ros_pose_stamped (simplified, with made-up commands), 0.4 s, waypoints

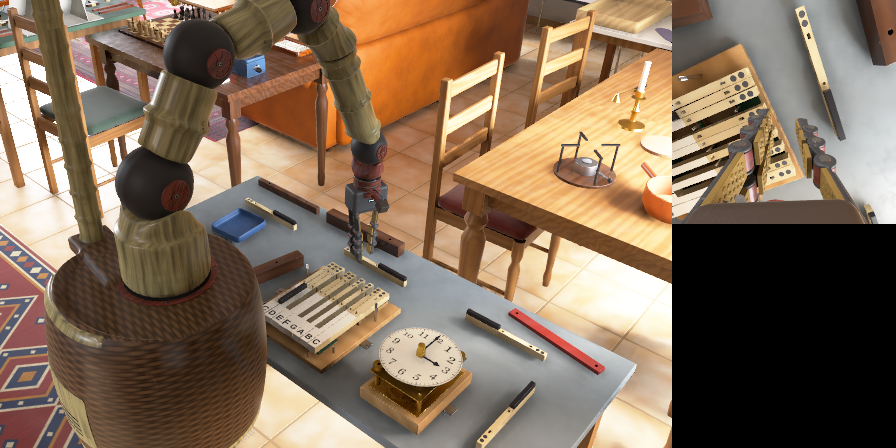R 577 62 115, -1 0 -100, 98 -21 -1, 26. Base. Camera -385 -969 1095, 54 64 -54, 77 -64 2
pose: {position: {x: 0.5767, y: 0.0625, z: 0.1146}, orientation: {x: -0.779, y: -0.627, z: 0.002, w: 0.002}}
gripper: {position: 0.0265}
base: {forward: 0.0000, left: 0.0000, turn_left: 0.000}

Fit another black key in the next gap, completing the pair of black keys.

pose: {position: {x: 0.6427, y: 0.0504, z: 0.0981}, orientation: {x: -0.663, y: -0.748, z: -0.001, w: -0.001}}
base: {forward: 0.0001, left: 0.0000, turn_left: 0.000}
